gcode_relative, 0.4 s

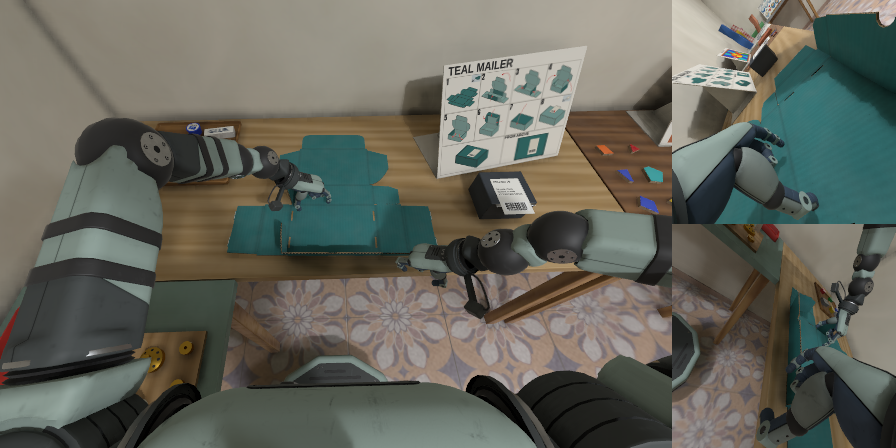R 332 -186 84, -4 -7 -100, 52 85 -8, 36, tips 13 6 95, 13 73 96, 6 36 62, -8 34 55. L 567 47 32, -1 -1 -100, -27 96 -1, 48, tips 13 2 103, 13 -80 104, 6 -37 62, -8 -34 55. Base. Head -1 58. Camera 122 -4 643, 53 -1 -85, -2 -100 0

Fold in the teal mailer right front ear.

T1 G91 G1 X5.6 Y3.6 Z-40.2 A6.2 B-4.1 C-11.9 S35.8
T2 G91 G1 X-0.3 Y0.1 Z-21.5 A0.0 B0.0 C0.0 S47.8
